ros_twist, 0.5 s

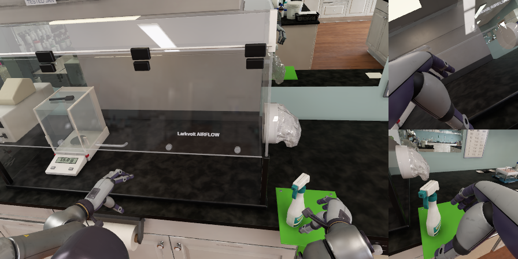R 429 -404 201, 46 32 -83, 74 -66 15, 96, tips 16 -5 137, 28 107 138, 6 108 138, -17 108 134. L 517 232 173, 58 -32 -75, -76 12 -64, 106, tips 17 12 136, 28 -115 137, 6 -116 138, -18 -116 134. Camera -121 -176 896, 81 16 -56, 13 -99 -9

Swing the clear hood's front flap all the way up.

right_twist: {linear: {x: 0.053, y: -0.079, z: -0.040}, angular: {x: 0.57, y: -0.36, z: -0.20}}
right_gripper: {position: 0.096}
right_thumb: {thumb_x: 0.000, thumb_y: 0.000, thumb_z: 0.000}
right_index: {index_x: 0.000, index_y: 0.000, index_z: 0.000}
right_middle: {middle_x: 0.000, middle_y: 0.000, middle_z: 0.000}
right_ring: {ring_x: 0.000, ring_y: 0.000, ring_z: 0.000}
left_twist: {linear: {x: 0.130, y: -0.002, z: -0.030}, angular: {x: -0.04, y: -0.61, z: 0.14}}
left_gripper: {position: 0.106}
left_thumb: {thumb_x: 0.000, thumb_y: 0.000, thumb_z: 0.000}
left_index: {index_x: 0.000, index_y: 0.000, index_z: 0.000}
left_middle: {middle_x: 0.000, middle_y: 0.000, middle_z: 0.000}
left_ring: {ring_x: 0.000, ring_y: 0.000, ring_z: 0.000}
